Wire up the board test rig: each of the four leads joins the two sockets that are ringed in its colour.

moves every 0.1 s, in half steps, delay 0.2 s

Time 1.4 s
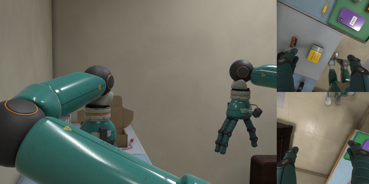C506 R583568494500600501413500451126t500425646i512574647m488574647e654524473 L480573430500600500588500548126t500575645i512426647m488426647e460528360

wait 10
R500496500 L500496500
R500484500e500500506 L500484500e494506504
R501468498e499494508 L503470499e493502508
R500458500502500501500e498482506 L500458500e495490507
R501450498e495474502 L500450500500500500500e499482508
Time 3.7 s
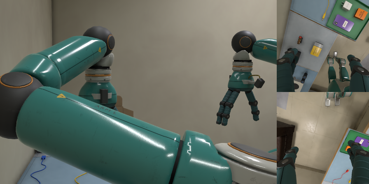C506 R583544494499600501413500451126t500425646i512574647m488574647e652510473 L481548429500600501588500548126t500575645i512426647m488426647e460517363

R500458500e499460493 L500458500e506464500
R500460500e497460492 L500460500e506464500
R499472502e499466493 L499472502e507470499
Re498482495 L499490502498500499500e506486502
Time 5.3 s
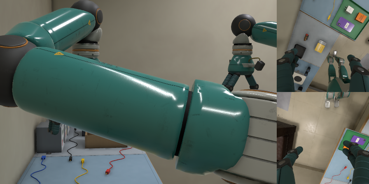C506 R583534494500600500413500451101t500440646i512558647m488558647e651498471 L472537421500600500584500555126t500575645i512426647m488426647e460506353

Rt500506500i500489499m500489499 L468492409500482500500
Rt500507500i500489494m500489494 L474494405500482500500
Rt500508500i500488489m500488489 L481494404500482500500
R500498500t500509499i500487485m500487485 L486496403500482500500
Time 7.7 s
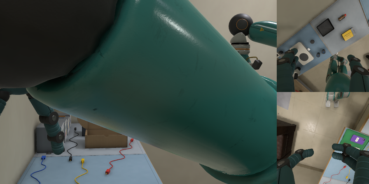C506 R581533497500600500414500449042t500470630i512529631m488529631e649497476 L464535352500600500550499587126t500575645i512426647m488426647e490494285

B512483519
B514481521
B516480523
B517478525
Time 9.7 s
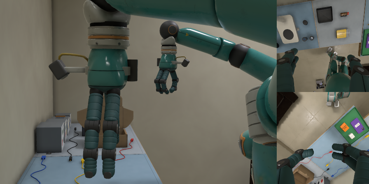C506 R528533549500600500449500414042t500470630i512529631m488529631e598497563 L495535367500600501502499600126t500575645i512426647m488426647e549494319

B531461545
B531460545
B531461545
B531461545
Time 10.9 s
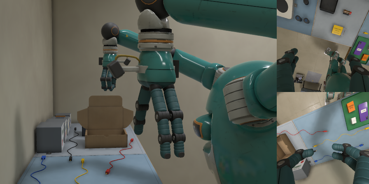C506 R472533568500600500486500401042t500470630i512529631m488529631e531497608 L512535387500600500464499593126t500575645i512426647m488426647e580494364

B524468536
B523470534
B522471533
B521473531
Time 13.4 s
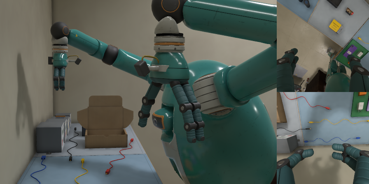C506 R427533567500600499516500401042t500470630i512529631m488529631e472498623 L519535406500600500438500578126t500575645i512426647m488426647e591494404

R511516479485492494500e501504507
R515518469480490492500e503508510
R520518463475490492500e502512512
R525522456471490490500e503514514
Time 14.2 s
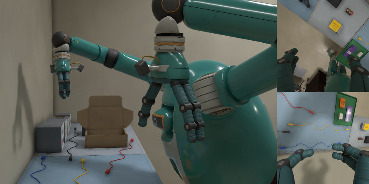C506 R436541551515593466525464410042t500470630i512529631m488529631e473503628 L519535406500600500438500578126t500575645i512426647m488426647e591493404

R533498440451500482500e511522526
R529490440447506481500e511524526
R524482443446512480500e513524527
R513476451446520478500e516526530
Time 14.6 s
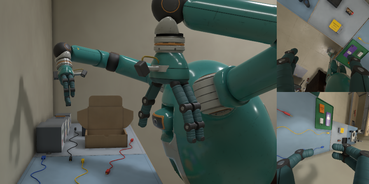C506 R443540537525572436519431430042t500470630i512529631m488529631e475507633 L519535406500600500438500578126t500575645i512426647m488426647e591494404

R502472458447526476500e518526531
R485472468450534475500e518522529
R470476479455542473500e520522530
R455488494462548471500e522524531
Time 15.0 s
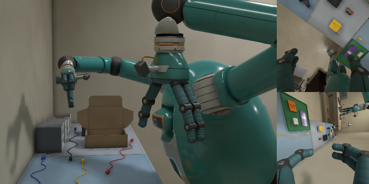C506 R444533527520538410494408461042t500470630i512529631m488529631e478512639 L519535406500600500438500578126t500575645i512426647m488426647e591494404

R442502511467554469500e523522529
R432518528476560469500e525516528
R427542546486564466500e530514532
R429558564495566465500e531510530
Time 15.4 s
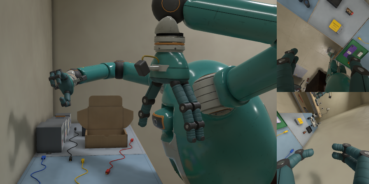C506 R431533528487514402463407492042t500470630i512529631m488529631e483516645 L519535406500600500438499578126t500575645i512426647m488426647e591493404

R433578585506566464500
R446588605517566464500
R463586621526562468500e545488532
R484582634534556469500e551484534
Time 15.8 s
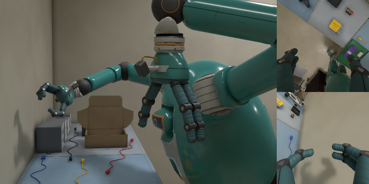C506 R416549546447525419442420513042t500470630i512529631m488529631e491516652 L518535406500600500438500578126t500575645i512426647m488426647e591494404

R505574640541546469500e554476531
R523560644543540470500e560466529
R542544640543532470500e562460523
R558530632543524468500
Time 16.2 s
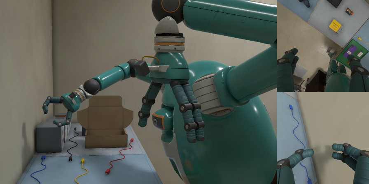C506 R416565577432557453430430515042t500470630i512529631m488529631e503511659 L519535406500600500438499578126t500575645i512426647m488426647e591494404

R570518619541516467500
R582510607536510465500
R591502594532504463500
R596496578526500463500
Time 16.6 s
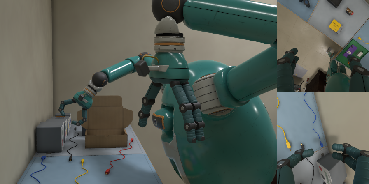C506 R431571604445582483417445507042t500470630i512529631m488529631e517503662 L519535406500600500438500578126t500575645i512426647m488426647e591494404

R595492563521498463500
R594490549516496466500
R591488537512494466500
R584486528508492469500e540474493
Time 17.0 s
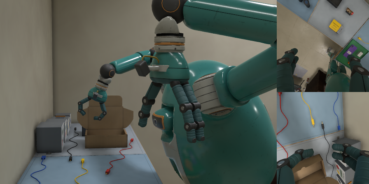C506 R453570619469595497405469498042t500470630i512529631m488529631e531496663 L519535406500600500438500578126t500575645i512426647m488426647e591494404

R574486520505492472500
R566486514504492476500
R556486510502494479500
R547488506501494483500
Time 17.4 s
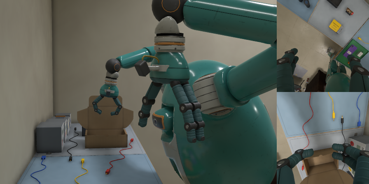C506 R470568624489599500401489491042t500470630i512529631m488529631e539492661 L519535406500600500438500578126t500575645i512426647m488426647e591494404

R535492504499496487500
R523494503499496491500
R510496502500498496500
hold
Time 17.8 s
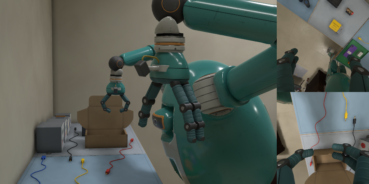C506 R479566625499600500401499488042t500470630i512529631m488529631e543490660 L519535406500600500438500578126t500575645i512426647m488426647e591494404

hold
R503508514
R507516531
R510524549
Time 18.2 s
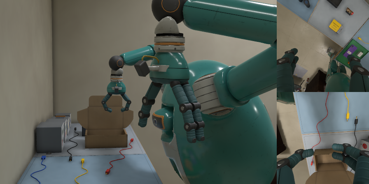C506 R479566626500600500401500487042t500470630i512529631m488529631e544490660 L519535406500600500438500578126t500575645i512426647m488426647e591494404

R515530564
R516536576
R517540580
R518540583
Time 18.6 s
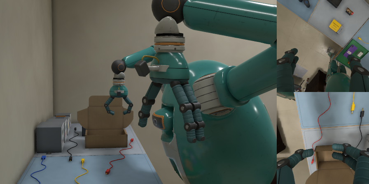C506 R482572639500600500401500487042t500470630i512529631m488529631e550487658 L519535406500600500438500578126t500575645i512426647m488426647e591494404

R518540583
R518542583
R517542580e500510506
R514538573e497514507
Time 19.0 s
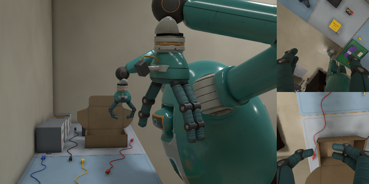C506 R486581657500600500401500487042t500470630i512529631m488529631e552487658 L519535406500600500438499578126t500575645i512426647m488426647e591494404

R511534563e493512508
R510528545
R507520531
R506514518
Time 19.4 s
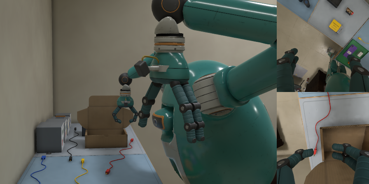C506 R489589671500600500401500487042t500470630i512529631m488529631e550489659 L519535406500600500438499578126t500575645i512426647m488426647e591494404

R503506510
hold
R500502500
hold
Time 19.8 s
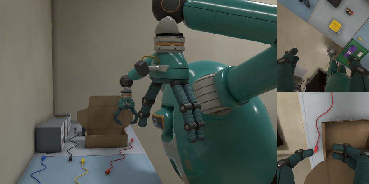C506 R489591673500600500401500487042t500470630i512529631m488529631e550490660 L519535406500600500438500578126t500575645i512426647m488426647e591494404

R500500500
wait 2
R500508500
R500518500
R500532500
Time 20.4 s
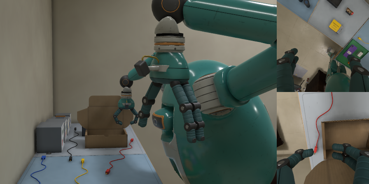C506 R489591673500600500401500487042t500470630i512529631m488529631e549490660 L519535406500600500438500578126t500575645i512426647m488426647e591494404

R500542500t500506500i500496500m500496500
R500548500t500507500i500495500m500495500
R499548502i500495500m500495500
R499542502i500495500m500495500
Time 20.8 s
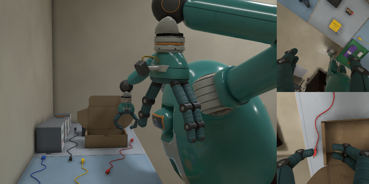C506 R489600673500600500401500487035t500474630i512527631m488527631e545492661 L519535406500600500438500578126t500575645i512426647m488426647e591494404

R500532500i500495500m500495500
R500522500t500501500i500495500m500495500
R500512500t500502500i500495500m500495500
Rt500503500i500495500m500495500
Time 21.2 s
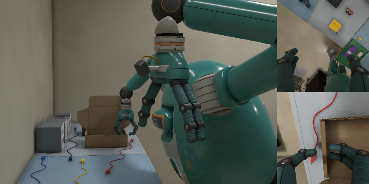C506 R489607673500600500401500487027t500477630i512521631m488521631e540495663 L519535406500600500438500578126t500575645i512426647m488426647e591494404

Rt500504499i500495500m500495500
Rt500504499i500495500m500495500
Rt500504500i500495500m500495500
Rt500504500i500495500m500495500
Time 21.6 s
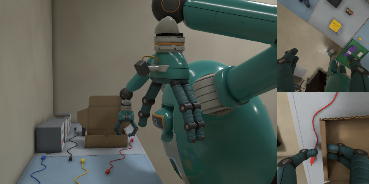C506 R489608673500600500401500487018t500481629i512516631m488516631e540495663 L519535406500600500438500578126t500575645i512426647m488426647e591494404

Rt500504500i500495500m500495500
Rt500504500i500495500m500495500
Rt500504500i500495500m500495500
Rt500499500i500498500m500499500
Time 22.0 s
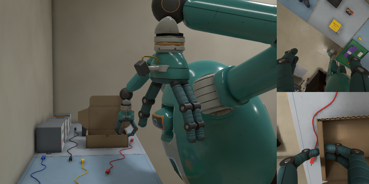C506 R489608673500600500401500487008t500485630i512510631m488511631e540495663 L519535406500600500438500578126t500575645i512426647m488426647e591494404

Rt500505497i500496497m500496497
R500498500t500510493i500492494m500491494
R501486503t500515490i500488492m500488492
R500470504i500489493
R502450512t500514491i500488493m500488493
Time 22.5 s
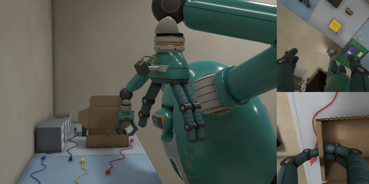C506 R489607673500600500401500487004t500487629i512508630m488509630e540494662 L519535406500600500438500578126t500575645i512426647m488426647e591494404

R504434521
R506426533e545486490
R507424540e542490491
R510424545e534492490
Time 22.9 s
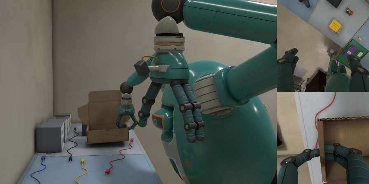C506 R490596677500600500401500487004t500487628i512509630m488509630e548491660 L519535406500600500438500578126t500575645i512426647m488426647e591494404

R510428545
R509440541
R507454531
R503474519
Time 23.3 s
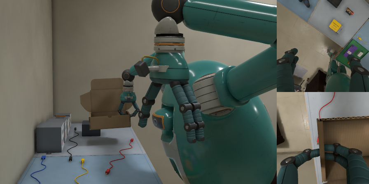C506 R492580686500600500401500487004t500487628i512509630m488509630e554489658 L519535406500600500438500578126t500575645i512426647m488426647e591494404

hold
hold
hold
hold
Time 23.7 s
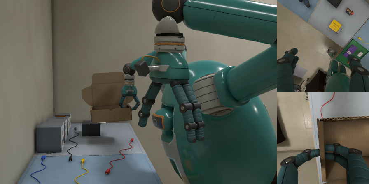C506 R493575690500600500401500487004t500487628i512509630m488509630e555489658 L519535406500600500438500578126t500575645i512426647m488426647e591494404

B500499500
B500496500
B499492500
B499488500
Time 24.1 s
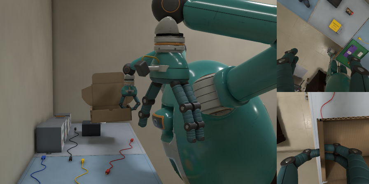C506 R492575690500600500401500487004t500487628i512509630m488509630e554489659 L519535406500600501438499578126t500575645i512426647m488426647e591494405

B499485500
B499482500
B499480500
B499477500
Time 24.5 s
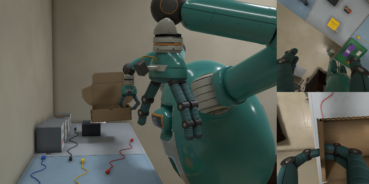C506 R492575696500600500401500487004t500487628i512509630m488509630e554489665 L518535413500600500438499578126t500575645i512426647m488426647e590494411

B498474500
B498471501
B498469501
B498468500
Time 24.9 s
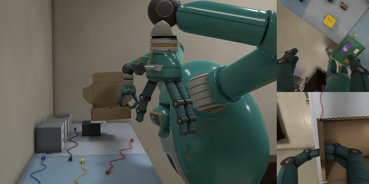C506 R491575707500600500401500487004t500487628i512509630m488509630e553489676 L517535424500600500438499578126t500575645i512426647m488426647e589494422

B498466500
B498465500
B498463500
B497462500
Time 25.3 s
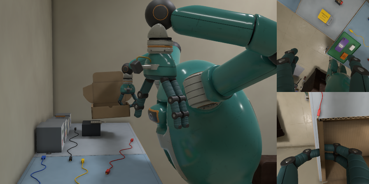C506 R489575722500600500401500487004t500487628i512509630m488509630e551489691 L516535438500600500438500578126t500575645i512426647m488426647e588494437

B497461501
B497461501
B498460500
B498460500
